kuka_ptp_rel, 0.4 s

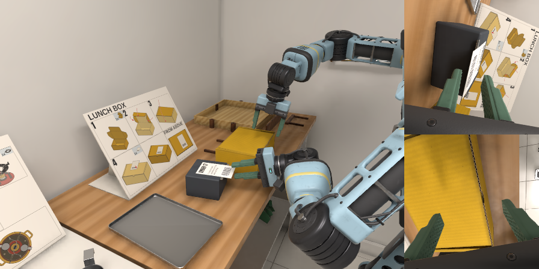R joints 108 19 -107 95 85 -71 -21, 488 -52 992, 18 2 -98, -97 -15 -18, 82. L joints 42 34 -71 116 -36 -91 -3, 478 189 934, 92 30 -26, 25 7 97, 29. Torso joints 502. Base. Camera 114 882 1381, 54 -75 -38, -82 -58 -2

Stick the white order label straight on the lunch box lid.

L: PTP_REL {A1 0.24, A2 -0.02, A3 0.32, A4 -0.74, A5 0.36, A6 0.71, A7 0.11}
